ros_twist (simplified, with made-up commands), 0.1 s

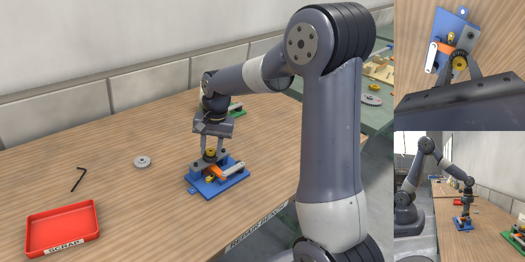R 486 -76 94, 0 0 -100, 74 67 0, 35. Base. Camera 14 365 641, 63 -51 -59, -60 -80 5

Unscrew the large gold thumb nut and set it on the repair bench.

twist: {linear: {x: 0.000, y: 0.000, z: 0.000}, angular: {x: 0.00, y: 0.01, z: -2.09}}
gripper: {position: 0.035}
cmd_vel: {linear: {x: 0.000, y: 0.000}, angular: {z: 0.00}}
